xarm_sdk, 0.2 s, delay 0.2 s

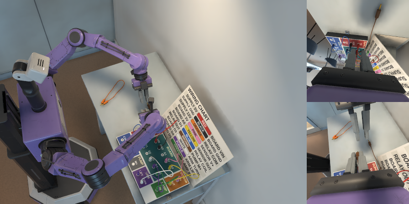R 529 -119 178, 0 71 -71, 100 0 1, 10. L 552 -44 171, -1 -54 -84, 100 1 -1, 18. Base. Camera 256 -811 1454, 22 49 -84, 95 -32 6
right.set_servo_cartesian([528.8, -119.3, 177.5, 179.6, -45.0, 90.3])
right.set_gripper_position(94)
left.set_servo_cartesian([551.6, -44.3, 171.0, -179.3, 32.5, 90.8])
left.set_gripper_position(166)
base.move(0.0, 0.0, 0.0)

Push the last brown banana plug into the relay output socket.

right.set_servo_cartesian([528.9, -120.2, 177.1, 179.6, -45.1, 90.2])
right.set_gripper_position(0)
left.set_servo_cartesian([604.8, -9.4, 98.0, -180.0, 2.0, 92.5])
base.move(-0.1, -0.1, 0.0)
